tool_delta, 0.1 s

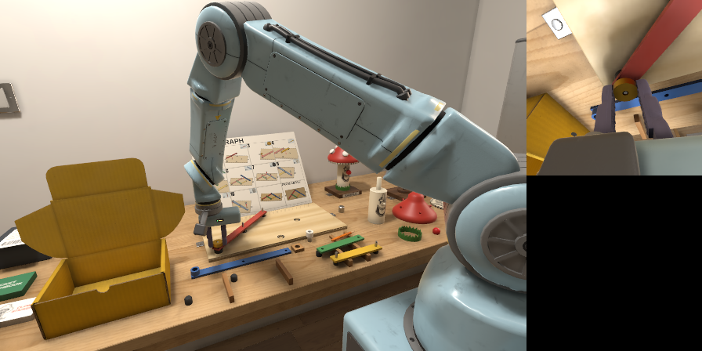R -153 359 606, 0 100 0, 98 0 20, 25. Base. Camera 403, -1 29 96, 100 5 0

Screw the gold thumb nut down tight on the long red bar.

R506501500500500558496 B500500500
